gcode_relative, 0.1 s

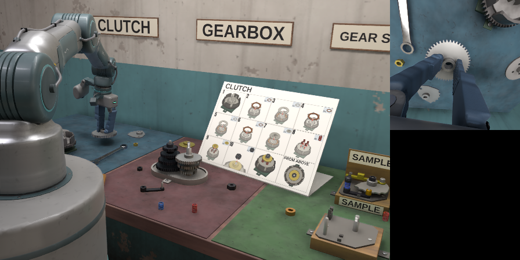R 554 573 59, -2 12 -99, -23 97 12, 26. Base. Camera -215 -680 497, 69 66 -29, 70 -71 2

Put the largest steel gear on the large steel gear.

G91 G1 X-0.2 Y-15.0 Z18.7 A0.1 B0.0 C2.8 S0.2
